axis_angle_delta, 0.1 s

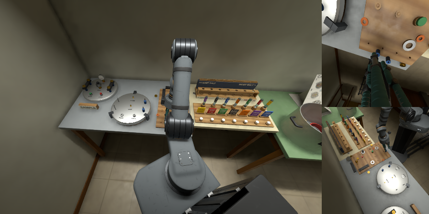R 408 -134 86, -11 24 -97, 45 -85 -26, 36. Base. Head -28 51. Camera 7 133 832, 55 -29 -78, -47 -88 0

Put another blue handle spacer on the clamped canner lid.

position: -0.2 0.1 -0.5; rotation: -0.37 0.91 -0.18 0.3
base: 0.0 0.0 0.0
